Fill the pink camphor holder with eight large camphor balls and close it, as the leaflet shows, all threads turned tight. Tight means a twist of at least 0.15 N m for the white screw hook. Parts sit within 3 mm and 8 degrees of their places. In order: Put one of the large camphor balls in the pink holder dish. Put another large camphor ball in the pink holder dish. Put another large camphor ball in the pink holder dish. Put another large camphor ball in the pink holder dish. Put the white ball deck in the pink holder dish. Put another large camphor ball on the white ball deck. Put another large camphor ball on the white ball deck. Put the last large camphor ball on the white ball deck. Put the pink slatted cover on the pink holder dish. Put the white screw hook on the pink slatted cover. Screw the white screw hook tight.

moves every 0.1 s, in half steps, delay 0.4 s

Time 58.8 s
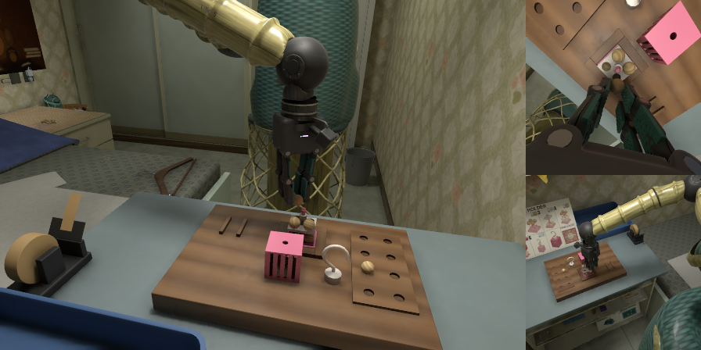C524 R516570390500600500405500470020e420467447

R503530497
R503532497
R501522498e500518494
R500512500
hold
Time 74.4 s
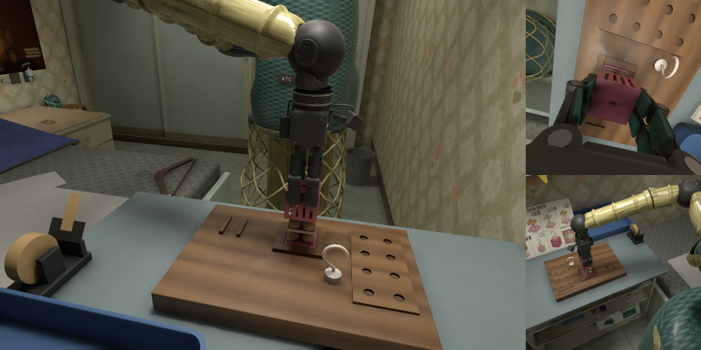C524 R519564380500600500478500402057e423474444

R500510500
R502510501
R502510501
R500512500
R500510500
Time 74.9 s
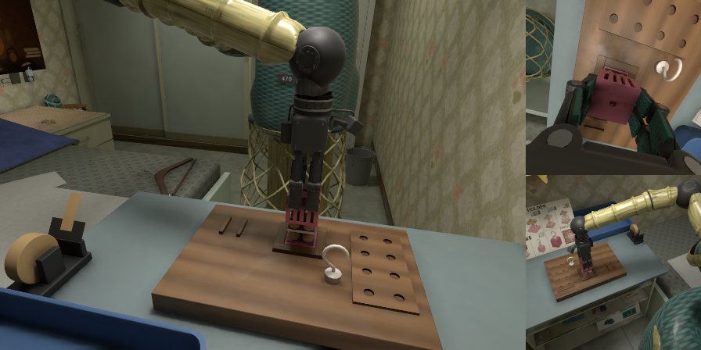C524 R520566381500600500479500402057e423476443

R500510500
R500510500
R500510500
R500510500
R500510500
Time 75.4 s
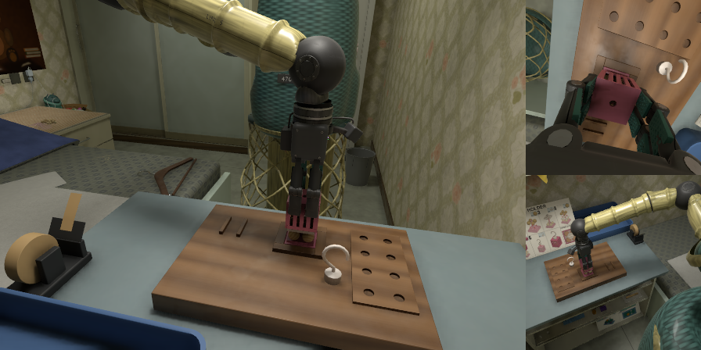C524 R520569381500600500479500402057e423477443

R500510500e498508499
R500510500e496514499
R499510502e499512497
R499510502e501506498
R502510501
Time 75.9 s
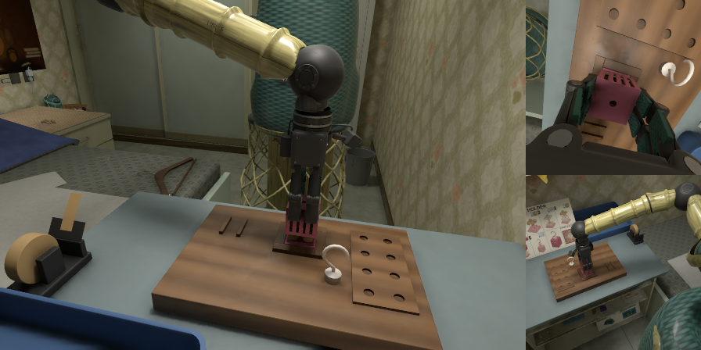C524 R520573381500600500479500402057e424478443

R502512501
R500512500
R500510500
R500508500
hold
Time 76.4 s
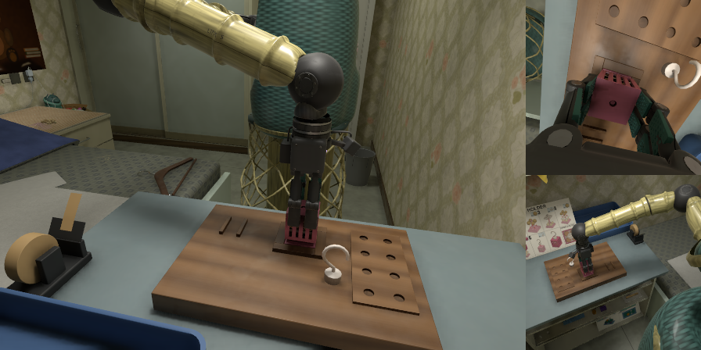C524 R520575381500600500479500402057e423481442

hold
hold
hold
R500500500500500500510
hold
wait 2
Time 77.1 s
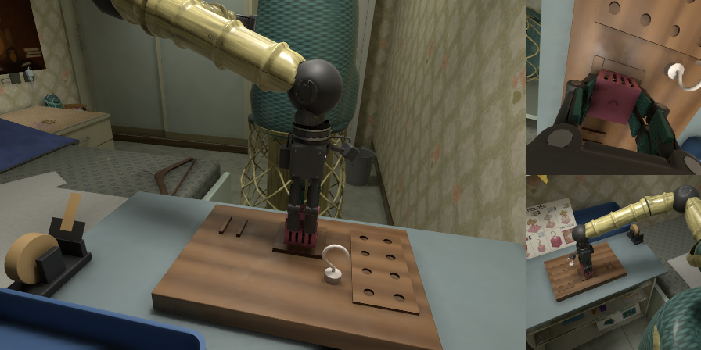C524 R520578381500600500479500402057e424482442

R502492501
R502476501
R505460487e504486501
R514450467500498500500e519490494
R522458442e539492486
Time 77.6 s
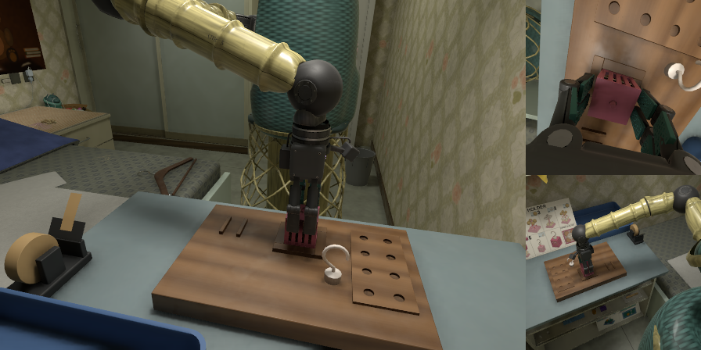C524 R520578381500600501479501402068e424482442

R532476420500498500500e559506476
R535492417e564518474
R532502422497498501500e564524474
R523508440497498501500
R514512465
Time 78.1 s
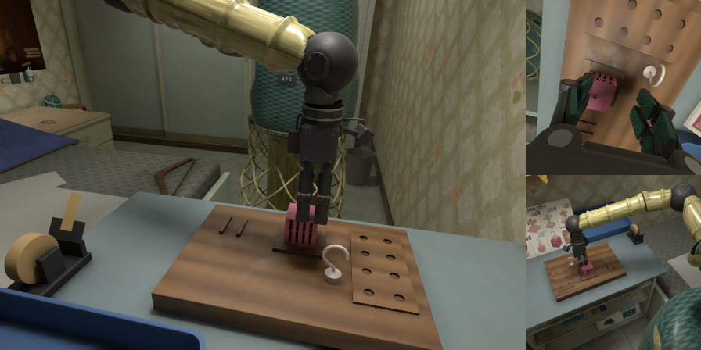C524 R524567371500600501480501402068e428479440

R506510483
R502506494
hold
R500500500
hold
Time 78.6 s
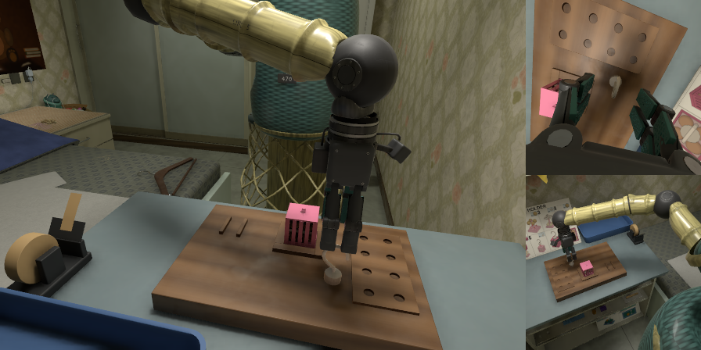C524 R530568355500600501482501402068e443484435

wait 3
R500500500
hold
hold
R501514498500500500460
R501532498500502500460
R503544499500502500460e504528495
R503544499500500500471e501530496
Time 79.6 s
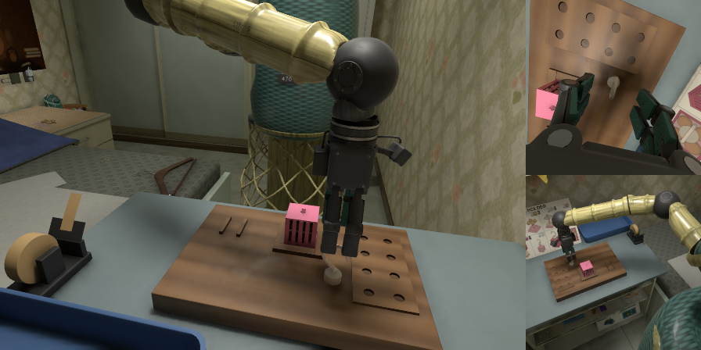C524 R530569355500600500481500402068e444484434

R500534500
R499522502
R501510503
R502504501
hold
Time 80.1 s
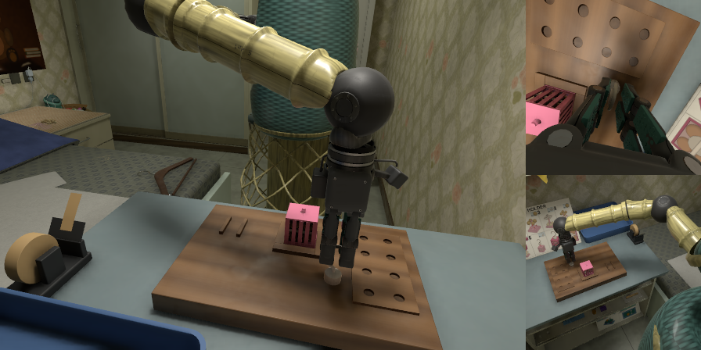C524 R530578354500600500481500402020e445490433

hold
R499500502500500500480
hold
hold
hold
R500496500
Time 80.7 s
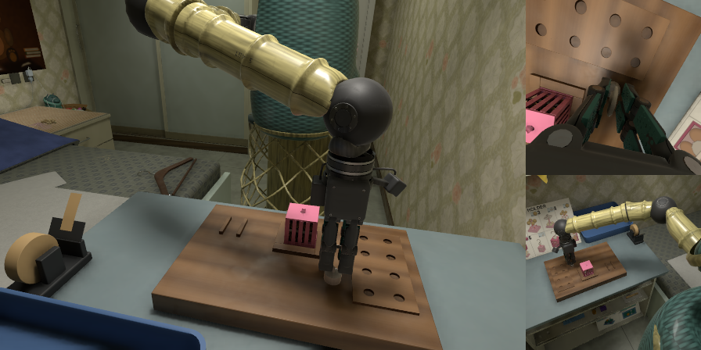C524 R530581354500600500481500402020e445491433

R500482500500496500500
R498464506500492500500
R491442525500484500500e470468513
R482428547500474500500e450458521
R472430567500468500500e437450529
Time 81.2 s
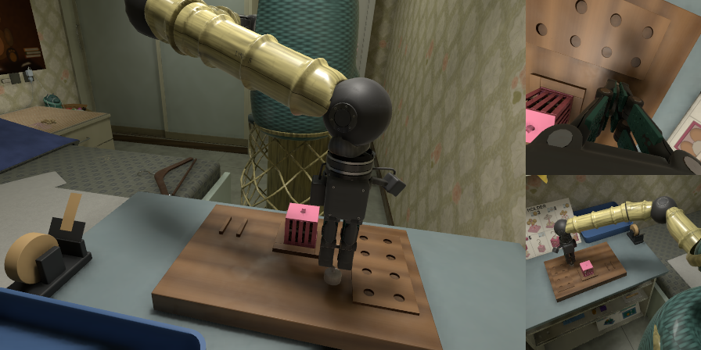C524 R530580354500600500481500402004e445491433

R468438578502466501500e431454533
R469456582503468499500e431466533
R471476577503472499500e439480529
R479496554504480501500e459494520
R488512530504486501500
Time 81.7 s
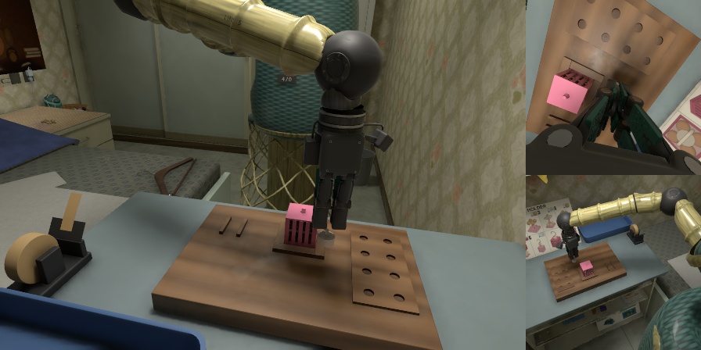C524 R526565364500600499500499400004e435481438

R496514511
hold
hold
hold
hold
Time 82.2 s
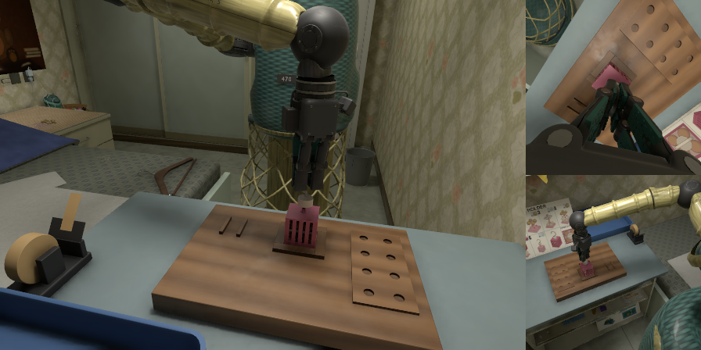C524 R520560380500600500523500403004e422476444

R500504500
R499506502
R499506502
R500506500
R500508500
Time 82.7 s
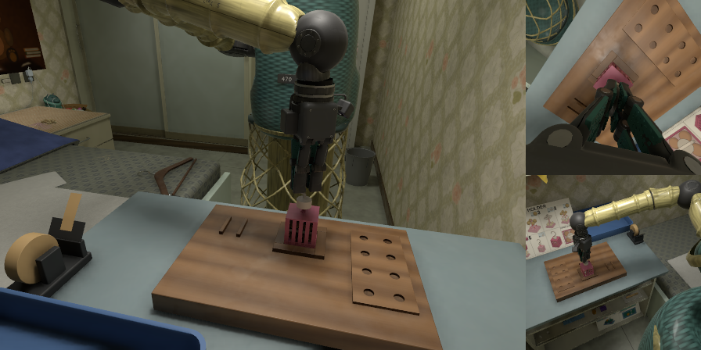C524 R520561381500600500523500403004e421476444

R500508500
hold
R500502500
hold
hold
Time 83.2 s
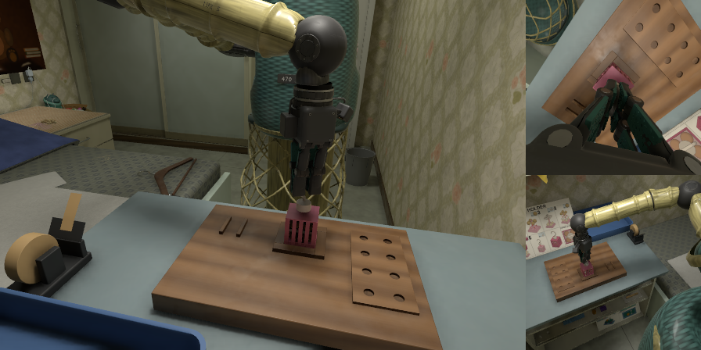C524 R520563381500600500523500403004e421477444

R500502500500512500500
R500502500500532500500
R500502500500552500500
R500502500500564500500
R502504501500568500500
R502502501500568500500
R501502503500568500500
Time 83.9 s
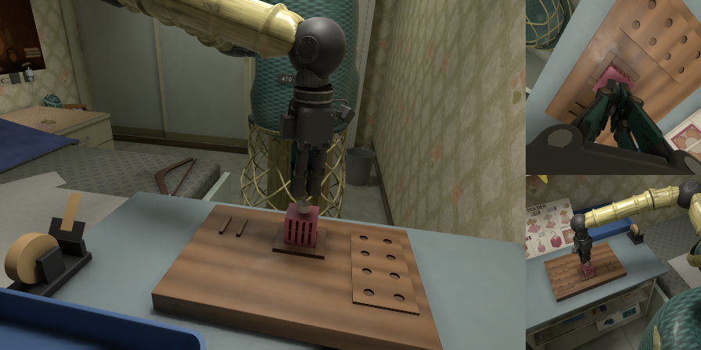C524 R520563381500600500512500401004e422476444

R499502502500570500500
R499502502500570500500
R502502501502570501500
R502502501502570501500
R501502503500570500500
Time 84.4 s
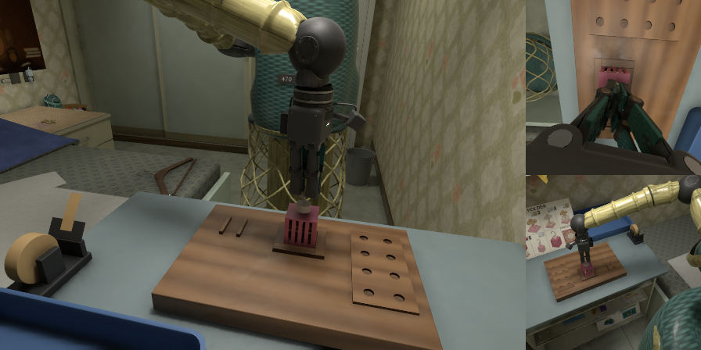C524 R520563381500600500451500413004e425468445

R501502503500568500500
R502504501502568501500
R502504501502570501500
R501502503500570500500
R501502503501570498500
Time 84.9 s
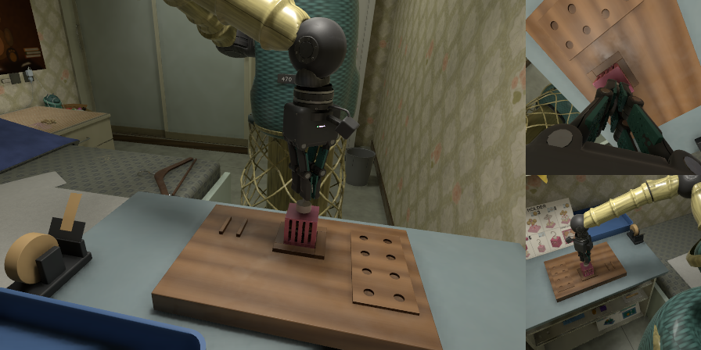C524 R520563381500600499407500462004e430459446

R502502501503568499500
R502502501502568501500
R502502501500570500500
R502502501500570500500
R502502501500568500500
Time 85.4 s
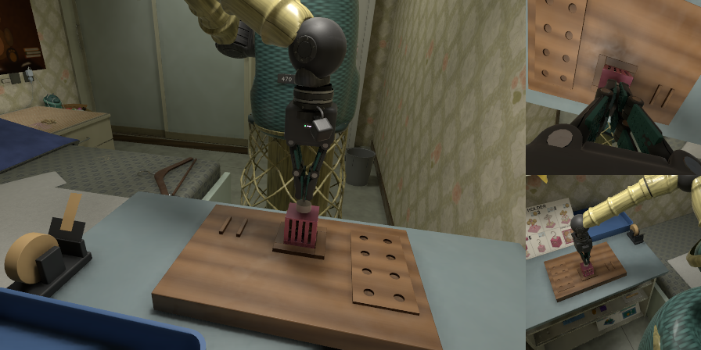C524 R520563381500600499404500528004e437449448

R502502501500568500500
R502502501500570500500
R502502501500570500500
R502502501500568500500
R502502501500568500500
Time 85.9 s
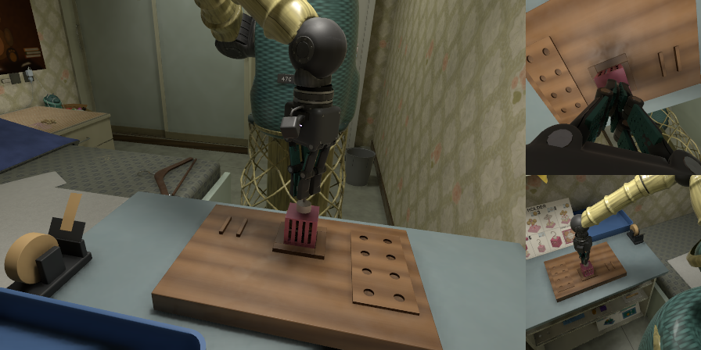C524 R520563381500600500441500581004e447439450

R503502499500568500500
R503502499500570500500
R503502499500568500500
R500502500500564500500
R501502498500558500500
